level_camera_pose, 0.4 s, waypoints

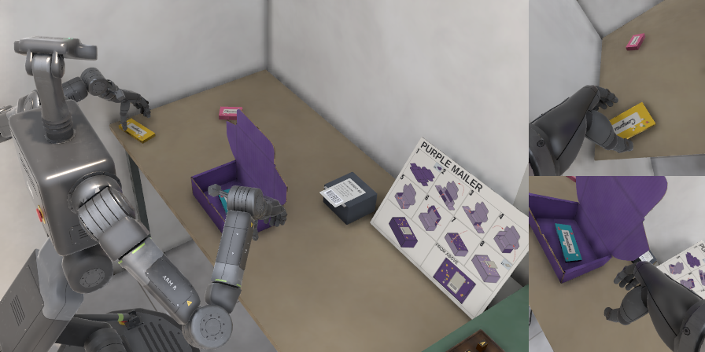R -11 1258 1185, 0 100 -1, 49 1 87, 52, tips 15 13 124, 21 80 125, 4 80 125, -12 81 121, -28 82 109. L -444 1331 1763, 9 99 -8, -67 0 -74, 82, tips 15 2 125, 21 -95 126, 4 -95 126, -12 -95 122, -27 -94 107. Base. Camera 2166, 0 67 74, 100 0 0
R497814546500600499549501587052t500500500i500500500m500500500r500500500l500500500 L389833691509599492433500426082t500500500i500500500m500500500r500500500l500500500 B500500500

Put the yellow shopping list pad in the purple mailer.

L389843691509599492433500426068t500489500i500507500m500506499r500504500l500502501
